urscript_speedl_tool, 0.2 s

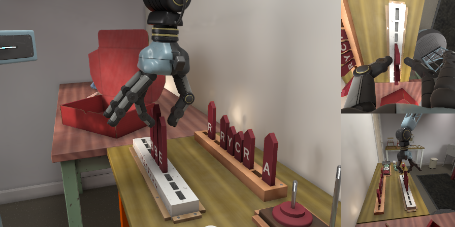R -27 216 705, -7 100 -3, -95 -8 -31, 30, tips 0 -27 176, 30 117 163, 0 26 178, -30 119 161. Base. Camera 385, -1 28 96, 100 3 0

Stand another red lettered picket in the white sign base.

speedl(in_tool([0.042, -0.048, -0.111, 0.00, 0.00, 0.00]), a=5)
rq_move(204)
set_thumb([0.000, 0.000, 0.000])
set_index([0.000, 0.006, -0.006])
set_middle([0.000, 0.000, 0.000])
set_ring([0.000, 0.005, -0.002])
set_base([0.000, 0.000, 0.00])
